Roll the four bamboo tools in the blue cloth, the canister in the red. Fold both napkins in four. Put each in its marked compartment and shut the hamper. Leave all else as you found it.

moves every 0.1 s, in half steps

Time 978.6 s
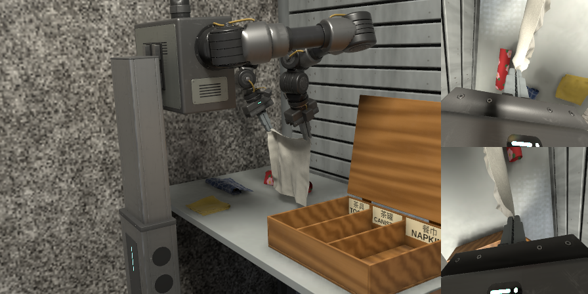C512 R570591683524591532582463544001e597503625 L543591734540591503418537456002e507501787

R487502495e494488525 L487506495
R477506493498500496500e487478541 L477510493504498498500
R470508492497500497500e481474556 L471514493504498500500
R469508490497502497500e480482557 L468516492504498500500
R469508490497502497500e476484559 L468516492504498500500
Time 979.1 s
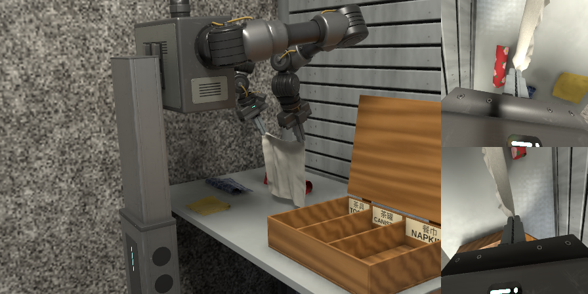C512 R565592681527591531581461544001e593499635 L537594733541591505419539456002e512502783

R469508490498502496500e471482563 L469516490504498500500e535498460
R472506491498502496500e465476568 L472514491504498500500e540486452
R472506491497500497500e465482564 L472512491504498500500e538486448
R476506491497500497500 L474510492504500500500e533494452
R482504493 L481508496e527496462
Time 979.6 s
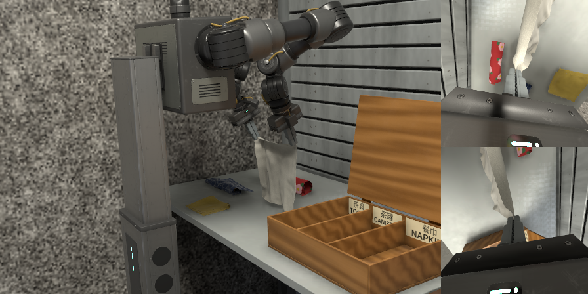C512 R557594678530591528581460544001e585495651 L529598730541591509420541457002e521501772

R487504495499502498500 L488506497503498501500
hold
hold
hold
hold
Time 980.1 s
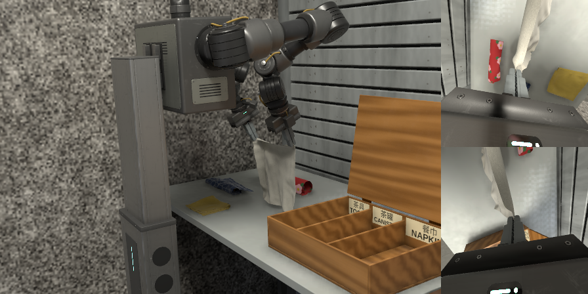C512 R556595678531591528581459543001e583495655 L528598730540591511420541456002e524500768

hold
hold
R503510503 L503510501
R509520505 L508522503
R515530509498500501500 L515530509
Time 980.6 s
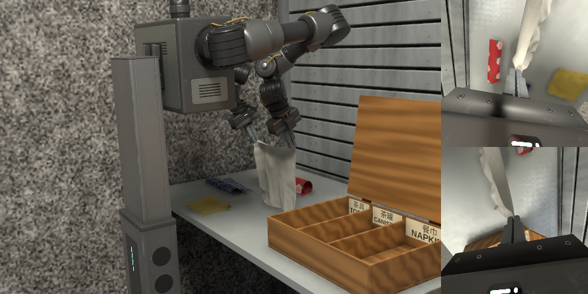C512 R557598679531591528581459543001e584497654 L529601730540591511420540456002e523503769

R523534512 L524534514498500501500
R528534514499498503500 L527534516
R529534516500498504500 L528534518497500503500
R531532515498500505500 L529532516497502503500
R530532513 L528532514497502503500
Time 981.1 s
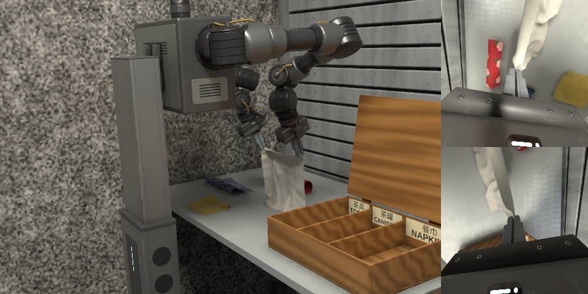C512 R564606682528592526582463544001e590507643 L536609734538592509419538456002e514513781

R528534514497500503500 L528534514497500503500
R526534515498500505500 L527534516497500503500
R527534516498500505500 L527534516497500503500
R529534516500500504500 L526534515497500503500
R528534514500500504500 L528534514497500503500
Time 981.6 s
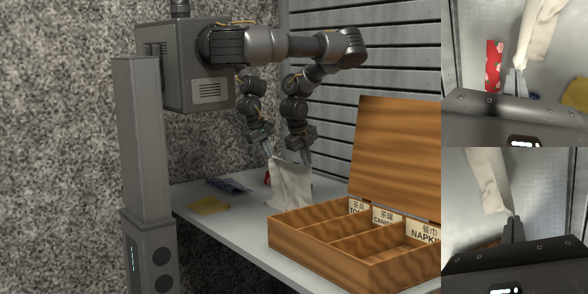C512 R572616686524594524583467545001e593515636 L544619739534594507417533455002e509520785

R527534512498500505500e501520488 L528534514497500503500
R527534512 L528534514497500503500
R526534515497500503500 L526532515497500503500e500514496
R526534515498500505500 L527534516498500505500
R527532516498500505500 L526532515498500505500
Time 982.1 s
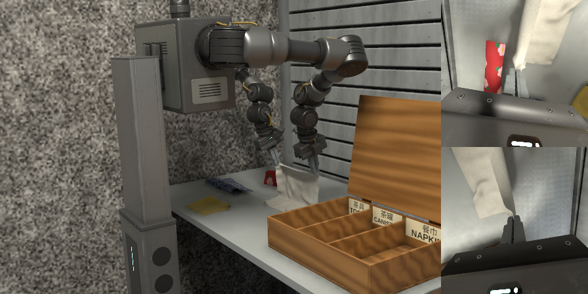C512 R579625690520595522584472545001e593521634 L551629743530595505416529455002e508525785

R525530513 L523530512497500503500
R520526511499500503500 L520526511497500503500
R515520509499500503500 L517520510
R511512506499500503500 L511512506
R505506502 L505506502
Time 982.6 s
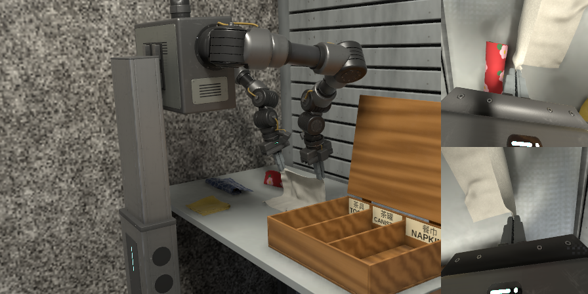C512 R583630692518596521585474546001e592525634 L556634745528596503415526454002e508529784

hold
R500500500 L500500500
hold
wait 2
R491504495501500497500 L494504496501498497500
R483508490502500495500 L488508492502498495500
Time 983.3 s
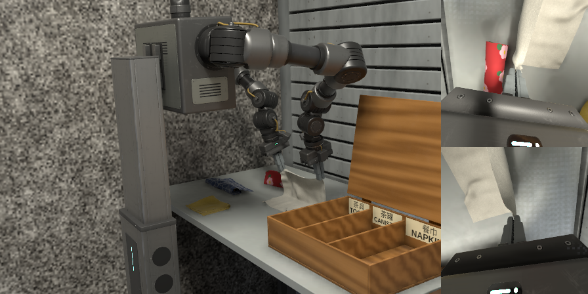C512 R582631692519596521585473545001e592525634 L555635744529596504416527454002e508529784

R476512485505500491500 L480512489505500491500
R470516483506500489500 L476514486507502490500
R468522482506500489500 L474520485506500489500
R468522482506498489500e492542488 L475522483506500489500
R468524482506498489500e491548484 L476522485506500489500
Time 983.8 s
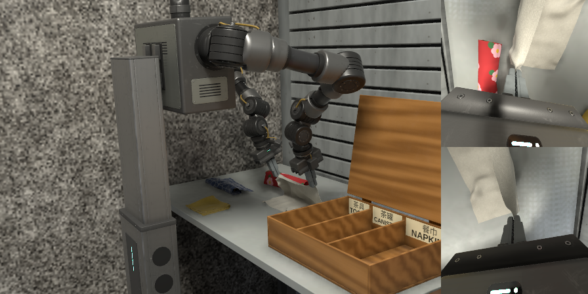C512 R575636688528592526582463544001e591532632 L549639741538592509418537456002e506535784

R470526483506500489500 L477522484506500489500e477544502
R473528484506500489500 L478524486506500489500e474548501
R473528484506500489500e487548486 L477526488506500489500
R473530484506500489500e485556476 L479526487506500489500
R477532484506500489500e484552479 L481526487506500489500e479540496
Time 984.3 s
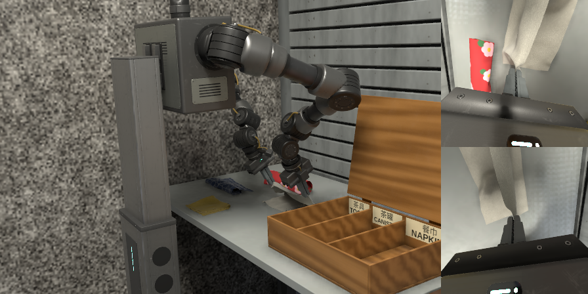C512 R568643683537588531577453542001e588545629 L543646737546588514423547458002e501545783

R480536485506500489500 L482528484506500489500e471546498
R479536487507500490500e484536489 L484528488506500489500e471544498
R483532490507500490500e485534487 L485528491506500489500e482532493
R487528490505500491500 L489524494504500489500e491524491
R490522491503500492500 L493516494503500492500e496516491
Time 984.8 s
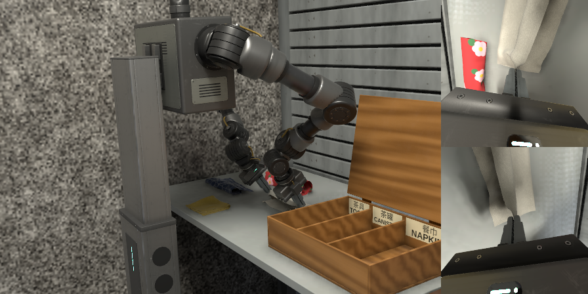C512 R564652680544583535573444539001e584554627 L540653735554582518427556460002e496555781

R493514494502498495500 L494512496502500495500e497512493
R497508497
R500502500502500499500
R500500500
hold
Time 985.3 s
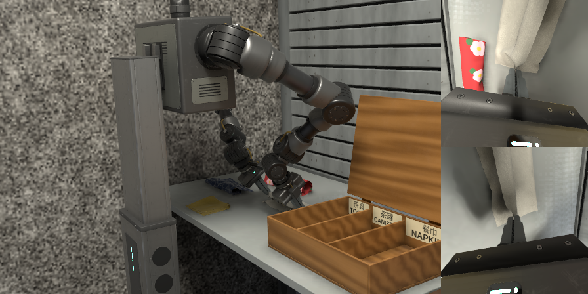C512 R563653680545582536572443539001e583554629 L539654735555581518428557461002e496557780

hold
hold
hold
R492502497 L493502494
R486504493 L485502491e491512500
R483506490 L483504490e485516500
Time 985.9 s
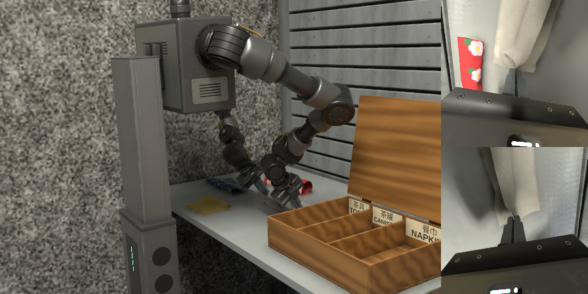C512 R562654679545582536572443539001e582555629 L538654734555582518428557461002e495558780

R483508490 L485506491e487514499
R489512494 L490512493e491512495
R495518498 L495518498e493514494
R498518501 L497518499e491516495
R500516500e494512496 L500516500e491514495
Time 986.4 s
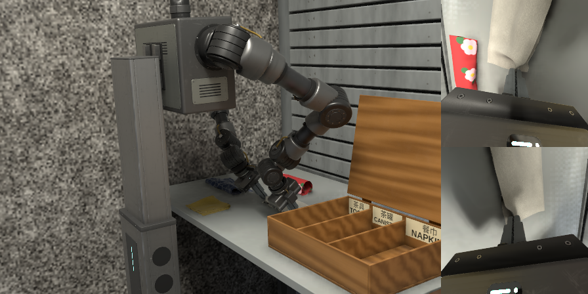C512 R559658678545582536572443539001e581557631 L536658732555582518428557461002e492562779

R499508498 Le495508498
R499504498
L500500500
hold
hold
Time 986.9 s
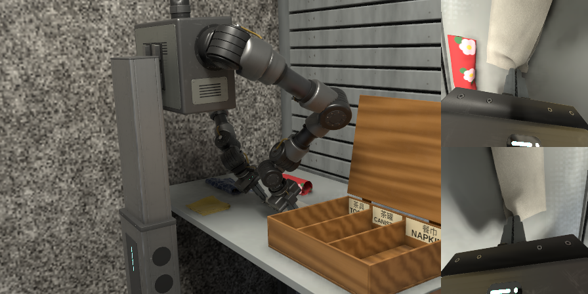C512 R559659678545582536572443539001e580558630 L536659732555581518428557461002e491563779

hold
R499498498500500500520 L499498498500500500520
R497496497 L497496497e488504503
R491494495 L495494498e483508506
R489492494 L492494497e483508506
R485492491497500503500 L489492494499500503500
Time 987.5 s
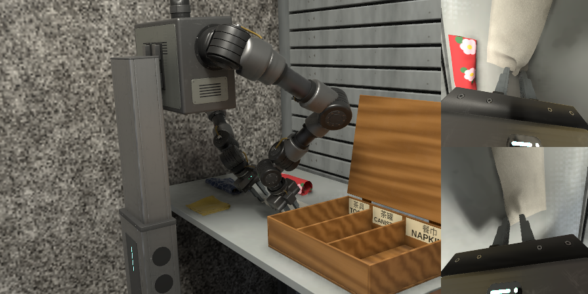C512 R558657677545582536572443539021e580559630 L535658732555581518428557461022e488564780

R485490491496500506500 L486490493497500508500
R486488489494500511500 L487486495494500511500
R491482491493500514500 L489482496492500512500
R495478494490500517500 L492478497490502517500
R500476500489500520500 L497476499489502520500
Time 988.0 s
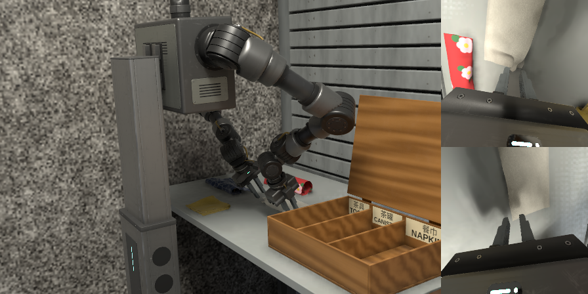C512 R555653675536588531577453542021e582561619 L532654730546588513422547458022e479566784

R508482503491506519500 L504482505494506520500
R513492510493512514500 L512492501498512516500
R516498517495516513500 L519498498503520516500
R519498522496520515500 L523498498504526520500
R522496525494522516500 L526496499505528522500
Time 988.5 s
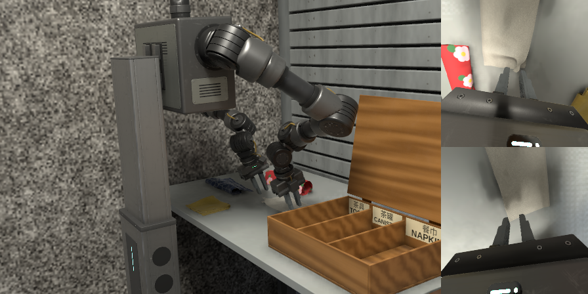C512 R557651677527594523586466537021e581562618 L534651731535594508413535467022e484566782

R521496523492522517500 L524496500505528522500
R521496523492524517500 L524496500504528520500
R519500522492524517500 L523498498503528521500
R517506519492522517500e498492529 L523506497502530519500
R514510518491522515500e497492532 L523510498501532517500
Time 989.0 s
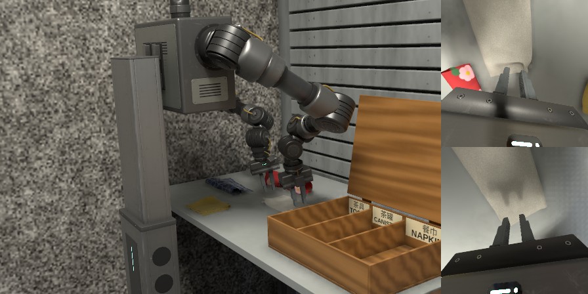C512 R563651683516598512596482520021e581560625 L541651731518598504402518492022e496561776

R515512515489522516500 L522514499499532518500
R512512517489522516500 L523512497499532518500
R513512514490520513500 L519512498500528515500
R509512511492516512500 L517510499499524513500
R508508508495512509500 L513508499500518509500
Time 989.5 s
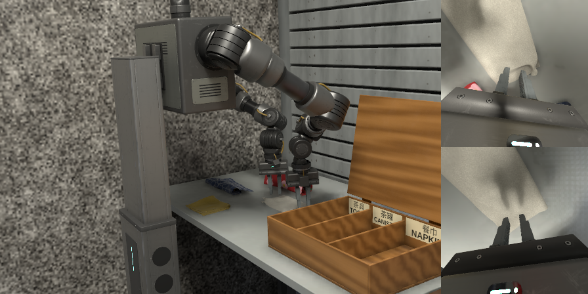C512 R567654687503600501600497501021e578560633 L547654730503600501402503521022e506558769

R505506506496508506500 L508506499501512506500
L504502500499506503500
hold
L500500500500500500500
R500498500500502500500
